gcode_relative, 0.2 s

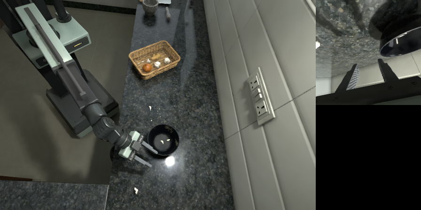R 955 16 950, 76 32 -57, -39 92 0, 52. Camera 1015 -103 1716, -28 38 -88, 68 73 10

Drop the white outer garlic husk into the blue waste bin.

G91 G1 X10.8 Y-38.5 Z0.0 A0.1 B-0.1 C8.3 S51.8
